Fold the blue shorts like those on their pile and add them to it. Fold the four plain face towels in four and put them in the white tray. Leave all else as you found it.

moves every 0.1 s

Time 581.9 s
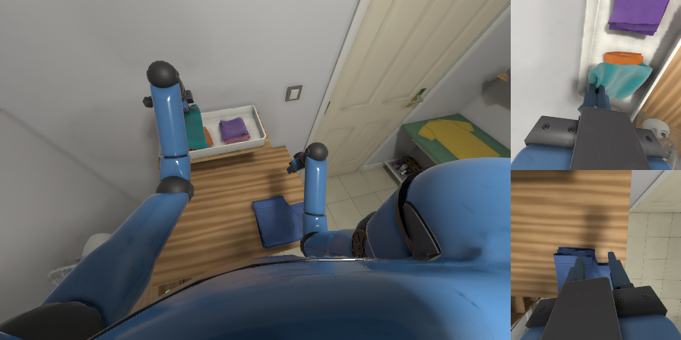C557 R543674369485594531590500543045e548651278 L426612398486586550522552417005e438613308

L497510511495500498500
L497510511495500499500
L497510511495500499500
L497510511495500499500
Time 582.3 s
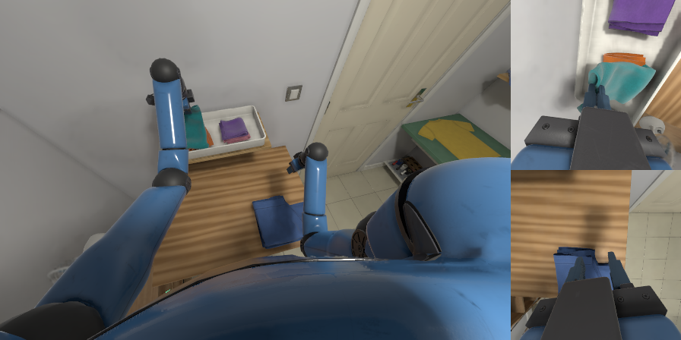C557 R543674369486594531590500543045e548651278 L425616403488589544523545414005e437608312

L497510511495500498500
L497510511496500498500
L497510511497500499500
L497509511
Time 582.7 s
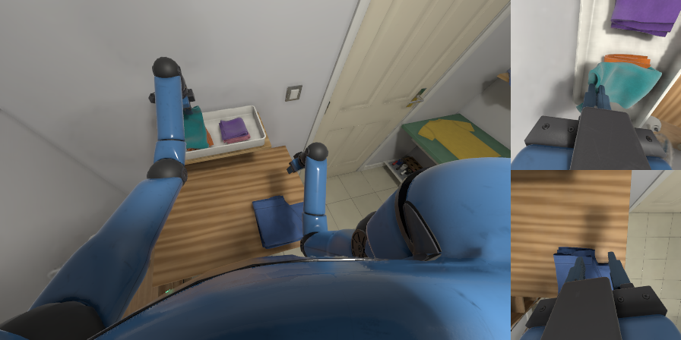C557 R543674369485594531590500543045e548651278 L424621409490592537524538411005e436601315

L497508510
L498507509501500500500
L498507508
L498506507501500501500
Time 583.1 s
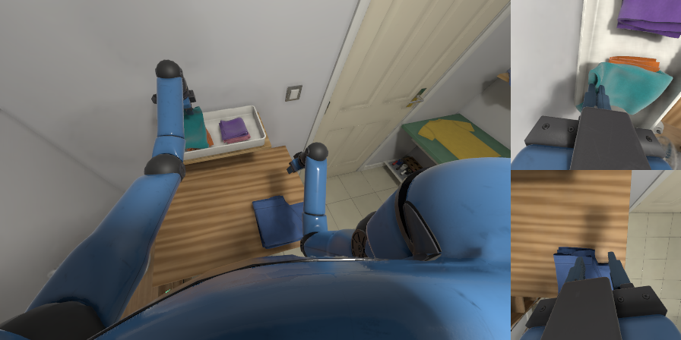C557 R543674369485594531590500543045e548651278 L422625413490592537524539411005e435598316

L498505506501500501500
L499505506501500500500
L499504505501500500500
L499504504
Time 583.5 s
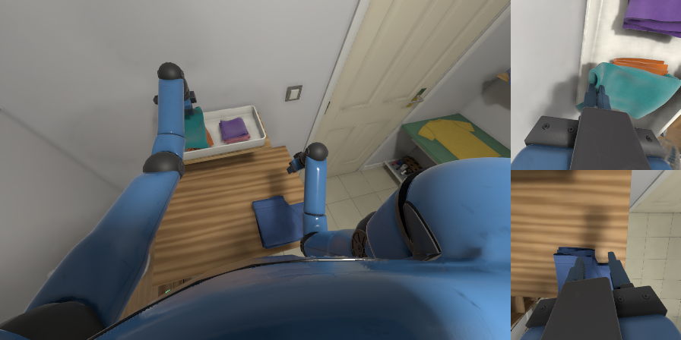C557 R543674369485594531590500543045e548651278 L422628416490592539524540412005e435597317

L499503503
L499502502
L500501501
hold
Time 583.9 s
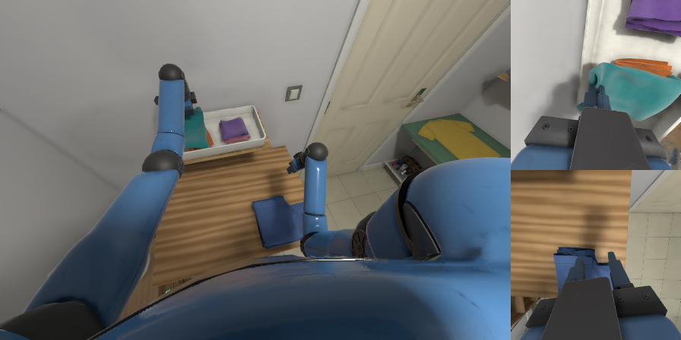C557 R543674369485594531590500543045e548651278 L421629417489592539524540412005e435596317

L500499500
hold
hold
L500499502501500500500
L501498505502500500500
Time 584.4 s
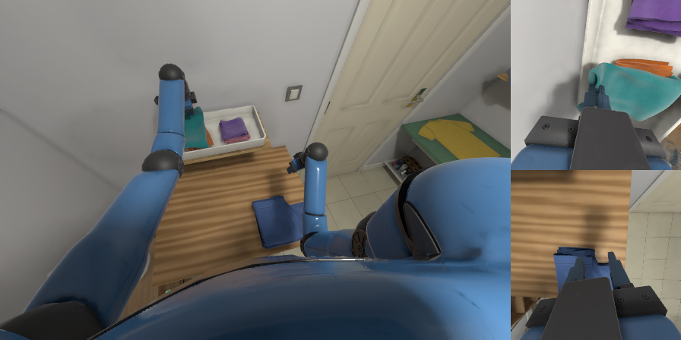C557 R543674369485594531590500543045e548651278 L421629417489591540524541412005e435595317

L501496507502500501500
L501495509503500501500
L502495510504500501500
L502495510504500501500
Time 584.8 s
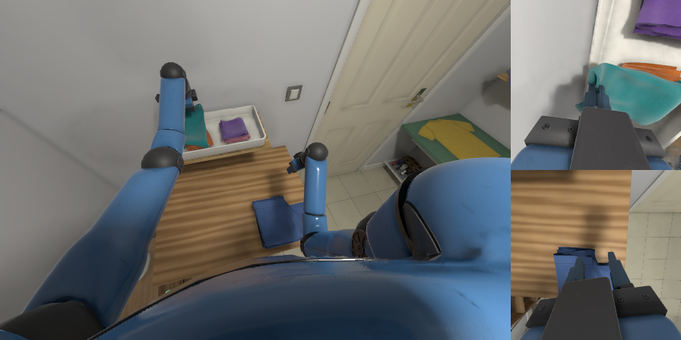C557 R543674369485594531590500543045e548651278 L422627421488589544523545414005e435593318

L502495510503500501500
L501495509503500501500
L501496507503500501500
L501497506
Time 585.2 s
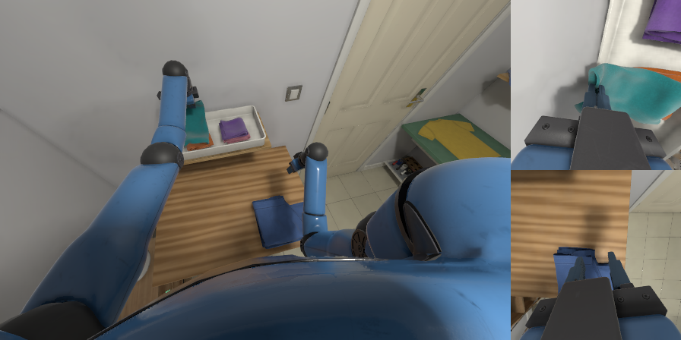C557 R543674369485594531590500543045e548651278 L422625425487587547523549416005e436590319

L500498503502500500500
hold
hold
L500499500500500500500
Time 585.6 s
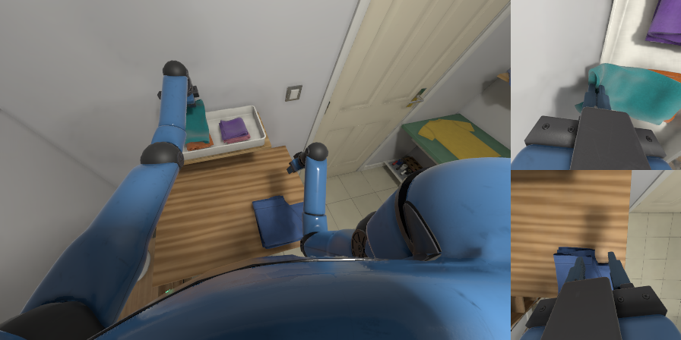C557 R543674369485594531590500543045e548651278 L422625426487586549523550417005e436590319

L500499500
hold
hold
hold
L501498498
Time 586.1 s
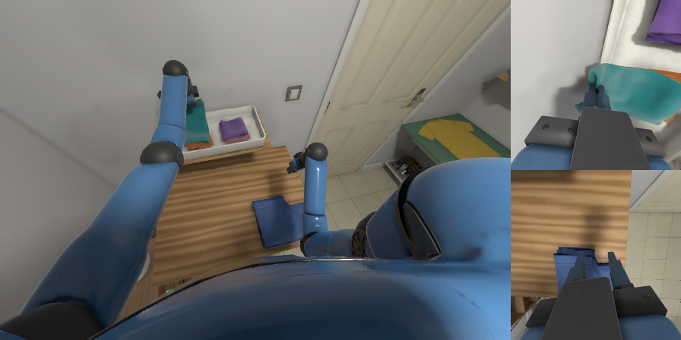C557 R543674369485594531590500543045e548651278 L422625426487586548523550417005e436589320

L501495495499500500500
L502493493
L503491491499500500500
L503489488498500499500
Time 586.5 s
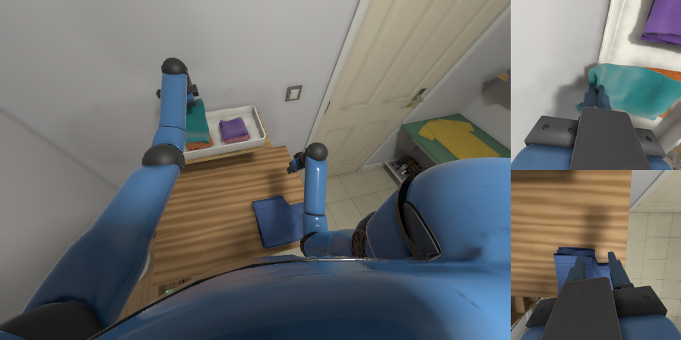C557 R543674369485594531590500543045e548651278 L423622423487587547523549416005e437592319

L504487486497500499500
L504486485497500499500
L504486484
L504486483499500500500
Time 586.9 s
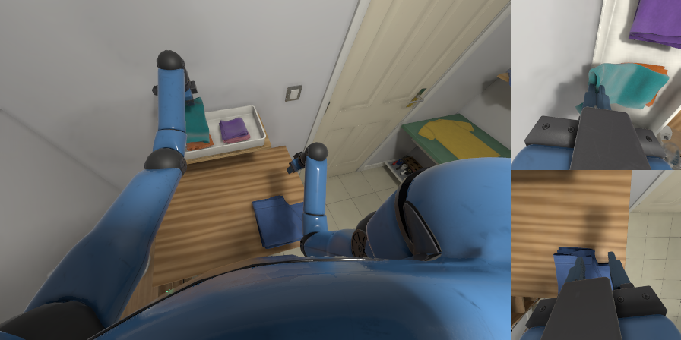C557 R543674369485594531590500543045e548651278 L425616417488589545523546414005e437595318

L505485483
L505485483502500501500
L505486484503500501500
L505485484504500501500
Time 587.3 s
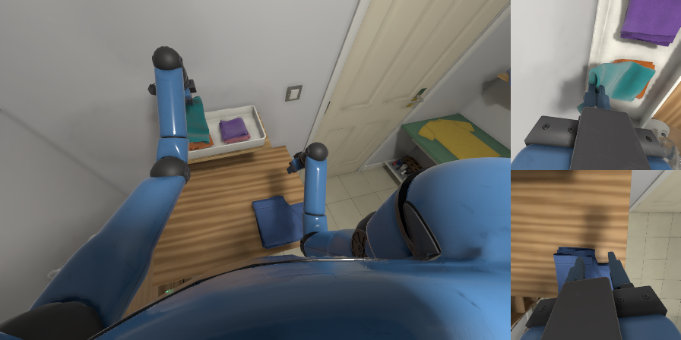C557 R543674369485594531590500543045e548651278 L427610410487588547523548416005e438601315

L505484484504500501500
L505486483504500501500
L504487483504500501500
L504487484505500502500
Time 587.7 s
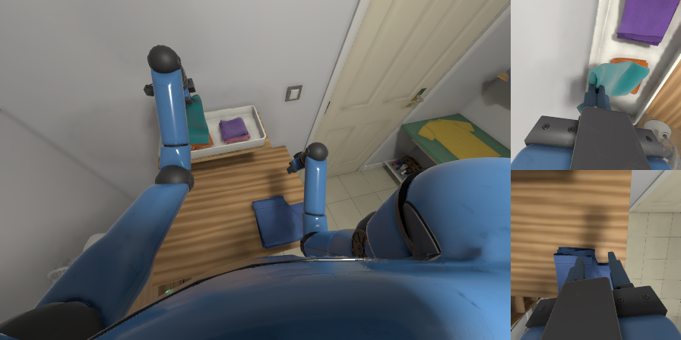C557 R543674369485594531590500543045e548651278 L429603402486584552522554419005e440607312

L504487486506500502500
L504488486506500502500
L503488486507500502500
L503487487508500502500
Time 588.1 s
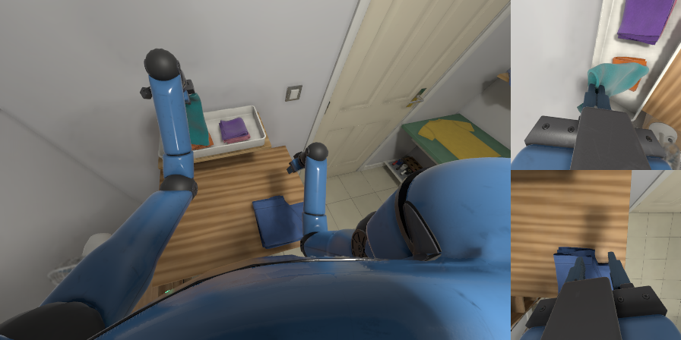C557 R543674369485594531590500543045e548651278 L431598396484578560520562425005e442612309

L503488487508500502500
L503489488508500502500
L503491489507500502500
L503492490506500502500
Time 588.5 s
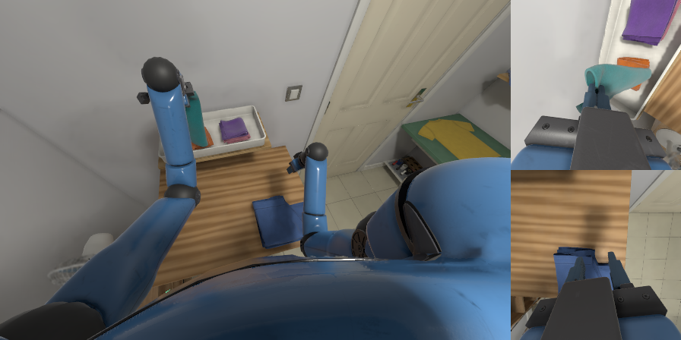C557 R543674369485594531590500543045e548651278 L433593391482570569518571432005e443618305

L502493492505500501500
L501495495504500501500
L501497496
hold
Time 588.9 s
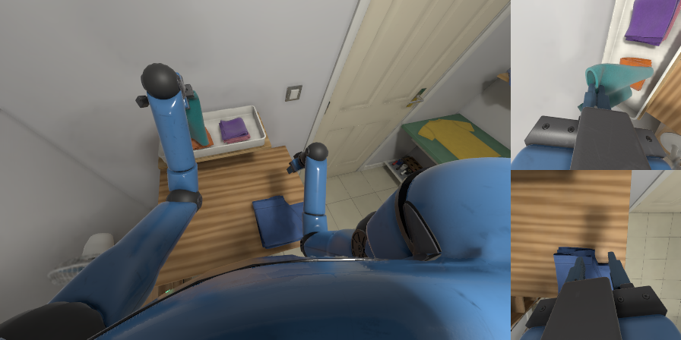C557 R543674369485594531590500543045e548651278 L433591388480566573517575436005e444620303

L500499500501500500500
L500499500
hold
hold
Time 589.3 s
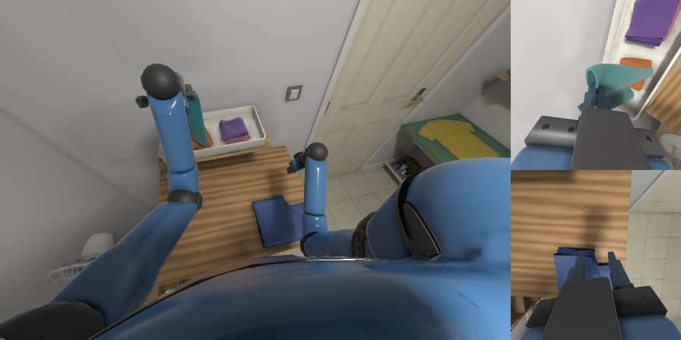C557 R543674369485594531590500543045e548651278 L433591388480566573517575437005e444620303

hold
hold
hold
hold
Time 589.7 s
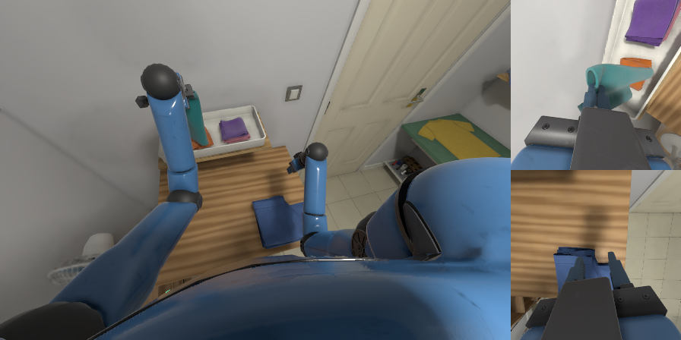C557 R543674369485594531590500543045e548651278 L433591388480566573517575437005e444620303

hold
hold
L500501499
L501503498
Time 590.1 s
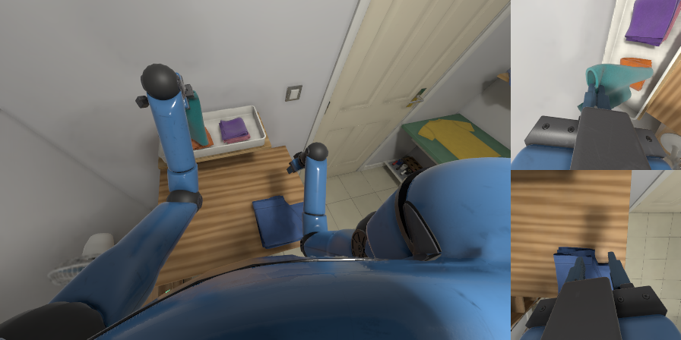C557 R543674369485594531590500543045e548651278 L433591388480566573517575437005e444620303

L501504497500500500500
L501505497499500500500
L500506497
L500507497499500500500
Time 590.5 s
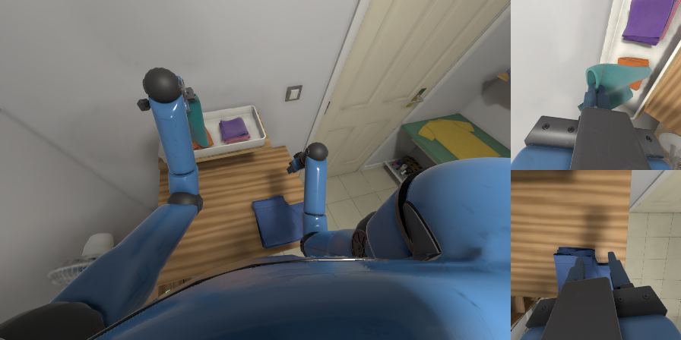C557 R543674369485594531590500543045e548651278 L434593387481566572517575436005e444622302

L500508498
L501507499499500500500
L501506499498500499500
L500506500498500499500
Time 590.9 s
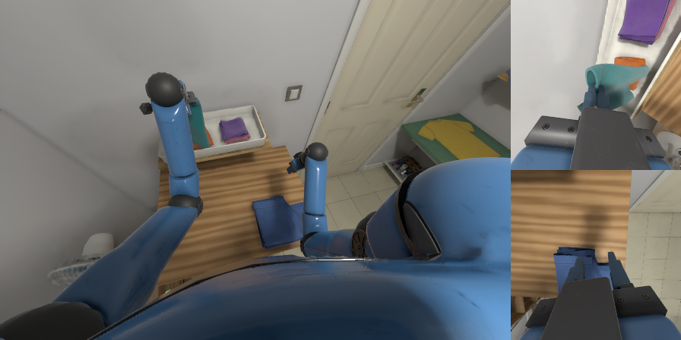C557 R543674369485594531590500543045e548651278 L434597386481568571518573434005e444623300

L499505503497500499500
L498505507496500499500
L497504511496500499500
L496503513497500499500
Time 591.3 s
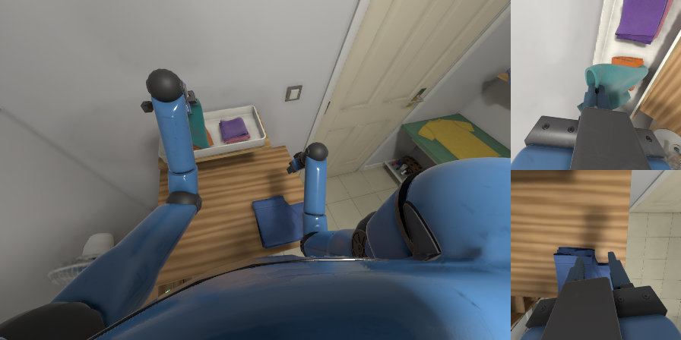C557 R543674369485594531590500543045e548651278 L433599389482572567519569430005e443621303

L496503514497500499500
L497503514496500499500
L497503511496500499500
L497503509496500499500
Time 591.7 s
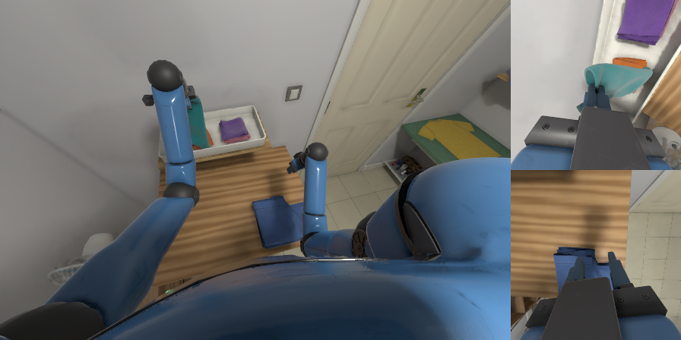C557 R543674369485594531590500543045e548651278 L431601395483576563520565427005e442616306

L497504508496500499500
L498504508495500499500
L498504507495500499500
L499504506496500499500
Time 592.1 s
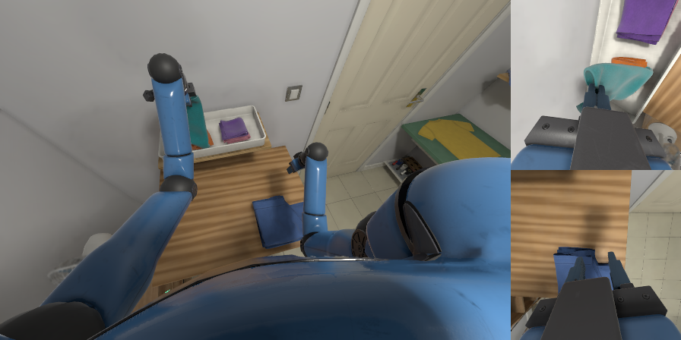C557 R543674369485594531590500543045e548651278 L430603399484581557521559422005e441612309

L499505506496500498500
L498504506495500498500
L498504506495500499500
L499505506495500499500
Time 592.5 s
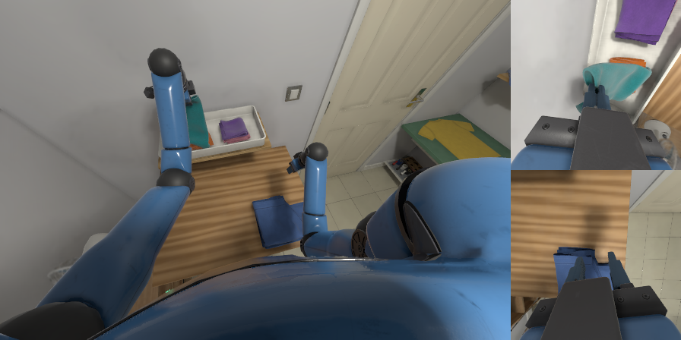C557 R543674369485594531590500543045e548651278 L430605402486585551522553418005e440608312

L499504506496500499500
L498505506496500499500
L498505506495500499500
L498505506495500499500
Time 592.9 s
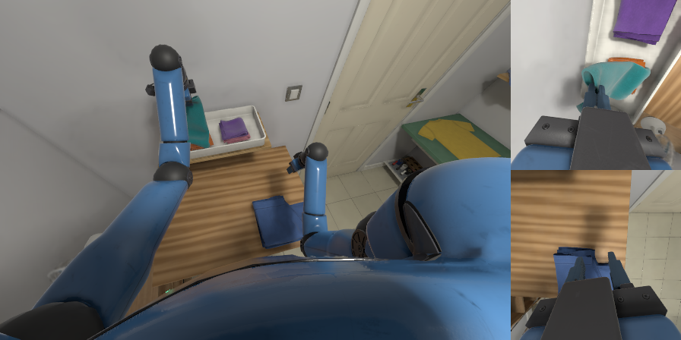C557 R543674369485594531590500543045e548651278 L429607405488588545523547415005e439603314

L498505506496500499500
L498506507497500499500
L498506508
L498507508
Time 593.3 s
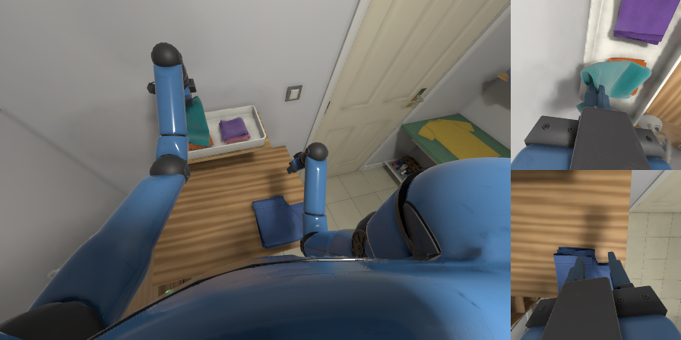C557 R543674369485594531590500543045e548651278 L428610408489590541524543413005e438599316

L498508508
L498508509
L498508509501500500500
L498508509
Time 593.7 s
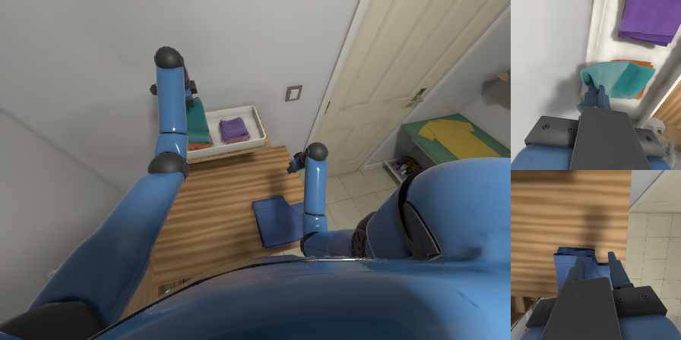C557 R543674369485594531590500543045e548651278 L427614412489590542524543413005e438598317

L497508509
L497508509
L498509509501500500500
L498508509
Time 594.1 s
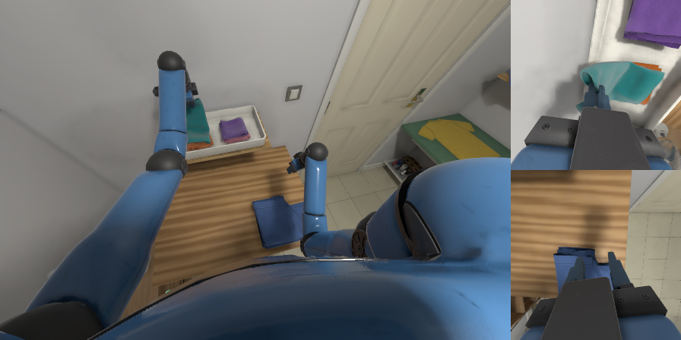C557 R543674369485594531590500543045e548651278 L426618416489590543524544413005e437595318

L498508508502500500500
L498508508
L498508507501500501500
L498507507501500501500
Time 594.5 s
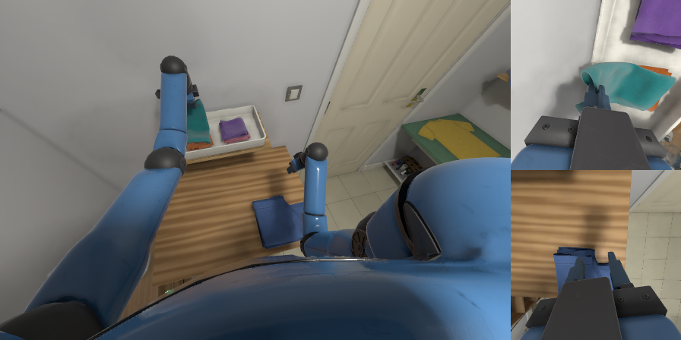C557 R543674369485594531590500543045e548651278 L425622420488589544523546414005e437594318

L498507506
L498506506501500500500
L499505505502500500500
L499504504
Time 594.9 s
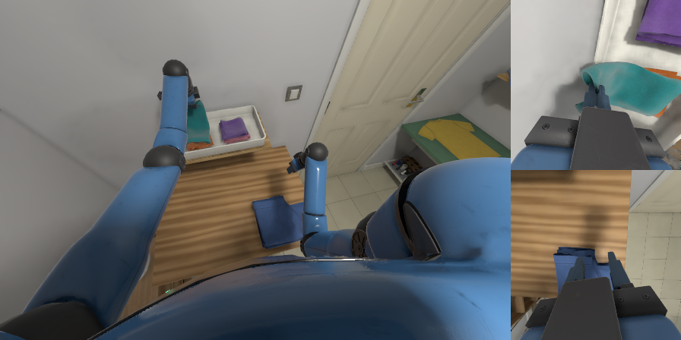C557 R543674369485594531590500543045e548651278 L424625423488588546523548415005e437593319

L499503503
L499503503
L499503502501500500500
L499502501
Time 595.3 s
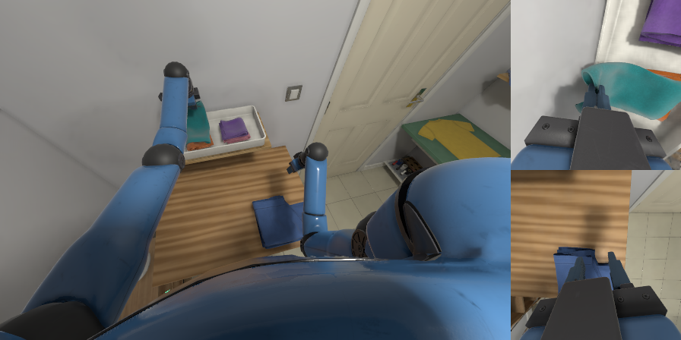C557 R543674369485594531590500543045e548651278 L423626424488587547523548416005e436592319

hold
L500500500
hold
hold
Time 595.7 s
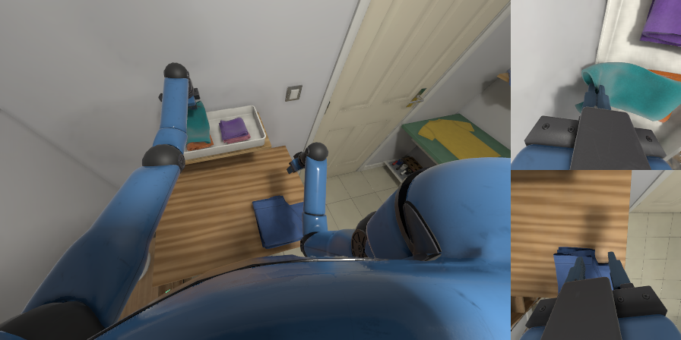C557 R543674369485594531590500543045e548651278 L423627425488587547523549416005e436592319

L501499498
L501498496
L501498494
L502497492499500500500
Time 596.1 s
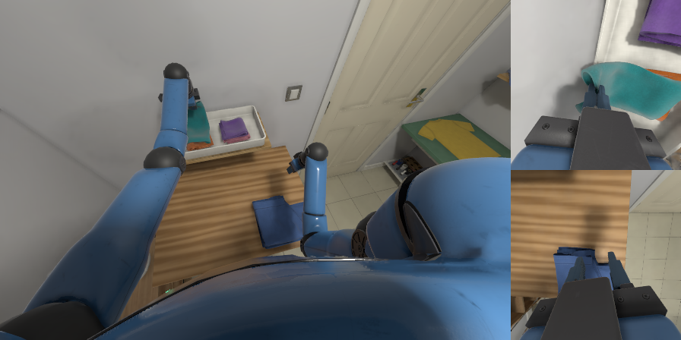C557 R543674369485594531590500543045e548651278 L424626423488587547523549416005e437594318

L502498490
L502498489
L502499487499500500500
L503499486
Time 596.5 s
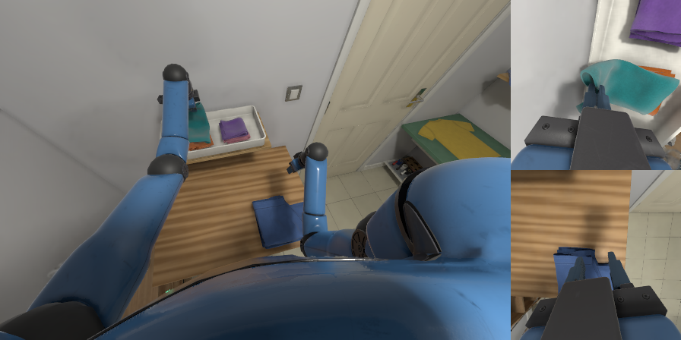C557 R543674369485594531590500543045e548651278 L425626418488588546523548415005e437600316

L503500486501500500500
L502501487502500501500
L502503487503500501500
L502504487503500501500
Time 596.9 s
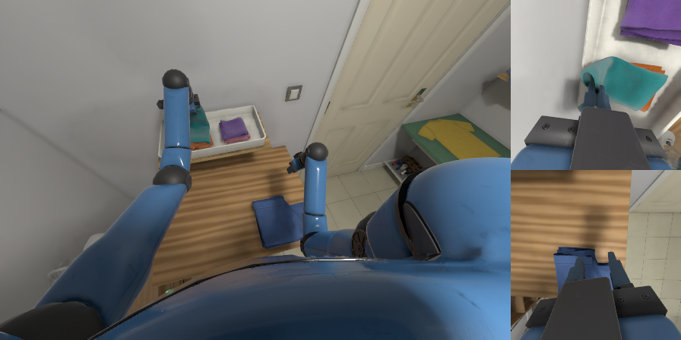C557 R543674369485594531590500543045e548651278 L426626412487586549523550417005e438608311

L501506487504500501500
L501506487504500501500
L501507488504500501500
L502507489504500501500
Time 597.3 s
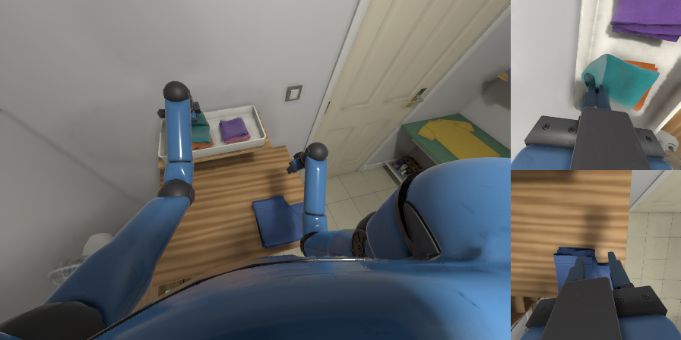C557 R543674369485594531590500543045e548651278 L426629407486583554522556420005e439617305

L502507490504500501500
L501508491505500501500
L501508491505500502500
L501509491506500502500
